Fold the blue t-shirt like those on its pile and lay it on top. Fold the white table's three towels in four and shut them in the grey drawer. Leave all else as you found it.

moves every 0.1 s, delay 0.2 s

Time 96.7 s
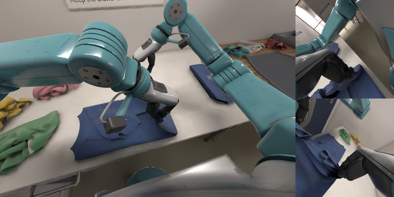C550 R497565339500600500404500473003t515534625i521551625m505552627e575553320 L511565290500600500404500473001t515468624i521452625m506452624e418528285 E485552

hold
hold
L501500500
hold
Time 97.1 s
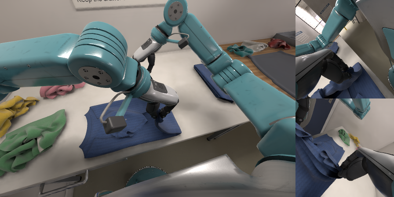C550 R497565339500600500404500473003t515534625i521551625m505552627e572553319 L511565290500600500404500473001t515468624i521452625m506452624e415528284 E485552

hold
hold
hold
hold
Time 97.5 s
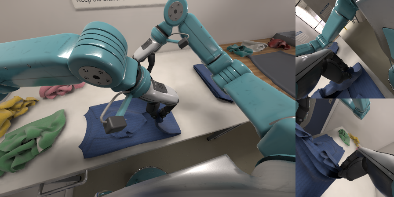C550 R497565339500600500404500473003t515534625i521551625m505552627e573553320 L511565290500600500404500473001t515468624i521452625m506452624e416528284 E485552

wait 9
R499500500 L499500500
R494501499 L494501499
R487503497 L487503497500500501500
R478505495 L479505495499500502500
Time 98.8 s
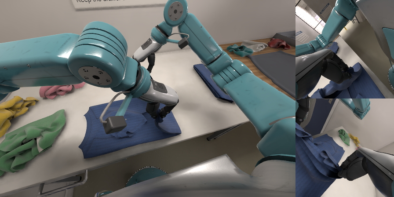C550 R497565339500600500404500473003t515534625i521551625m505552627e572553320 L511565290500600500404500473001t515468624i521452625m506452624e415528284 E485552

R472506494 L473507494499500503500
R470507494 L471508494499500503500
R471509494 L471508494499500502500
R472509494 L471509494499501502500
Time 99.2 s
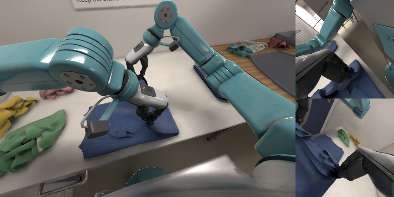C550 R488567337500600500404500473003t515534625i521551625m505552627e566554320 L502567288497600500404497473001t515468624i521452625m506452624e408529281 E485552

R472510494 L472510494499501503500
R472511493 L473512494499500503500
R473513493 L473513494
R473514493 L473514493499500501500
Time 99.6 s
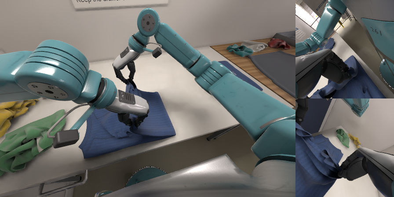C550 R476571334500600500404500473003t515534625i521551625m505552627e557555320 L490571285494600499404494473001t515468624i521452625m506452624e398532275 E485552

R473515494 L473515493e476506476
R474516494 L474516494500500502500
R474517493 L474516494500500502500
R474518493 L475517494499500502500
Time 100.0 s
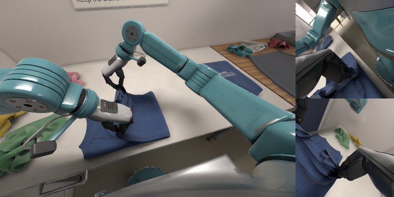C550 R466576331500600500404500473003t515534625i521551625m505552627e548556319 L480576282493600498404493473001t515468624i521452625m506452624e388536265 E485552

R475518494 L475519493
R476518494 L476519494
R477518493 L477519493500500501500
R478520493e485501494 L478520493
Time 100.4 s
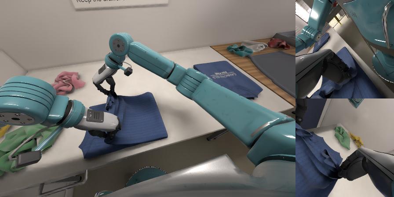C550 R454584328500600500404500473003t515534625i521551625m505552627e540558316 L468584279491600497404490473001t515468624i521452625m506452624e380540254 E485552

R478521493e487496497 L478521493
R479521493e488493498 L479521493
R480521493m500483490e488493497 L480522493
R484518494e489493497 L484518494
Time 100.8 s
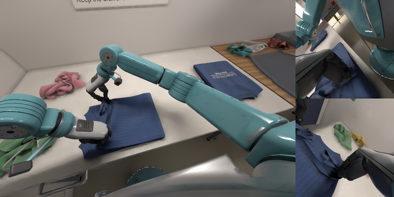C550 R444592325500600500404500473003t515534625i521551625m505551627e533558313 L458593276490599497404490473001t515468624i521452625m506452624e374543242 E485552

R489514496e492495498 L489513495
R495507499e497497499 L494507498
hold
hold
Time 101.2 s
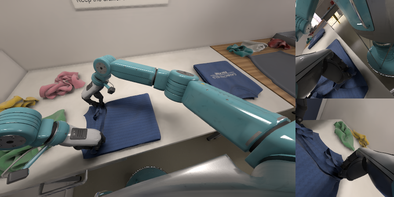C550 R437600323500600500404500473002t514534625i521551625m504551627e528556312 L451600274490599497404490473001t515468624i521452625m506452624e372545233 E485552

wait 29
Rt505537482i498479489m501486491 Lt505464484i497521488m499509495
R499500499t503519492i499495496m500499496 Lt502481493i499505497m499497499
Rt501497499i500515501m500517501e500496501 Lt501501499i500484502m499487500
Rt501488500i500518501m501515500 Lt500510500i500481501m498482501
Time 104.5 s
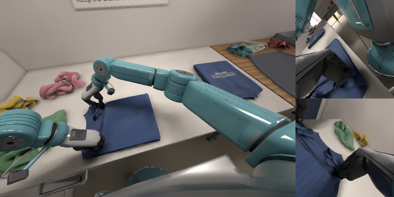C550 R437601322500600500404500473002t514534625i521551625m504551627e528555312 L451601274490599497404490473001t515468624i521452625m506452624e372545232 E485552

R500500501t501485500i500517499m501516498 Lt500513500i500479499m498482500
Ri500510499m500508498 Lt500511501m499486501
R500500500t500496500i500503499m500504499 Lt500504500i500494499m500494500
Li500500501
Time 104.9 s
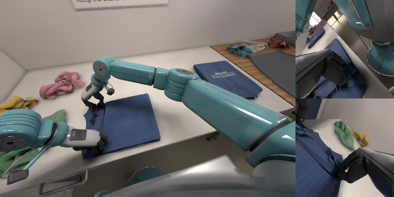C550 R437601322500600500404500473026t515527624i521568626m504567627e528554312 L451601274490599497404490473024t515473624i521435626m504435625e372545232 E485552

L499500500t500499500
R499500500i500499500m500499500
Re499494501 L498500499
R498500499 L498500499
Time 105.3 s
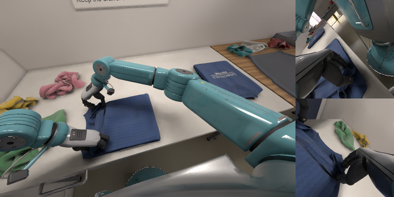C550 R437601322500600500404500473034t515523624i521571625m504571625e528555312 L451601274490599497404490473034t515478624i521429625m504429625e372545232 E485552

R498499499e499494501 L498500499
R497500499e498494501 L497500500
R497499500e497494501 L496499500
R496500499e497495500 L496499499
